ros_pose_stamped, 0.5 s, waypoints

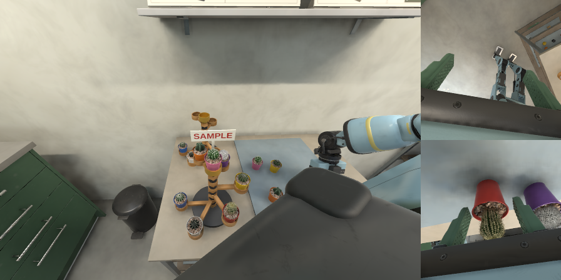R 175 -620 55, -36 22 -91, -50 -87 -1, 67. L 334 396 420, 0 0 -100, 26 -97 0, 110. Base. Head -32 40. Camera 150 -45 590, 65 -41 -64, -53 -85 0
right_pose: {position: {x: 0.1752, y: -0.6199, z: 0.0553}, orientation: {x: -0.944, y: 0.251, z: 0.207, w: 0.060}}
right_gripper: {position: 0.0666}
left_pose: {position: {x: 0.3341, y: 0.3960, z: 0.4203}, orientation: {x: 0.991, y: 0.131, z: 0.001, w: 0.001}}
left_gripper: {position: 0.1100}
base: {forward: 0.0000, left: 0.0000, turn_left: 0.000}
head: {pan: -0.559, tilt: 0.698}

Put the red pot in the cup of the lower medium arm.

right_pose: {position: {x: 0.1747, y: -0.6200, z: 0.0498}, orientation: {x: -0.944, y: 0.251, z: 0.206, w: 0.059}}
right_gripper: {position: 0.0376}
left_pose: {position: {x: 0.3342, y: 0.3960, z: 0.4203}, orientation: {x: 0.991, y: 0.131, z: 0.001, w: 0.001}}
